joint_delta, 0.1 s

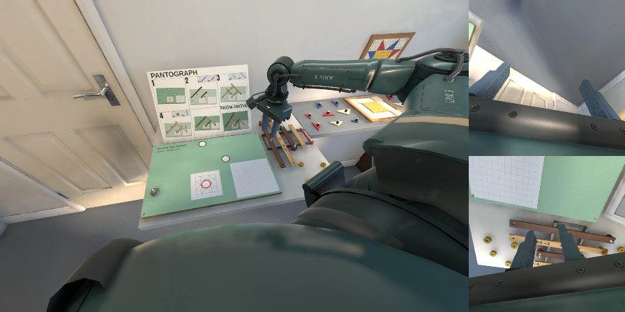R joints 104 78 -111 106 -90 82 -64, 405 -415 145, 1 -1 -100, 100 1 1, 36. L joints 125 69 -105 100 -75 105 -149, 415 379 329, 0 0 -100, 0 100 0, 110. Torso joints 448. Base. Head -35 49. Camera 94 -44 533, 54 -37 -75, -57 -82 0

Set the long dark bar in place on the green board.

R468537495510477466209500 B500500500
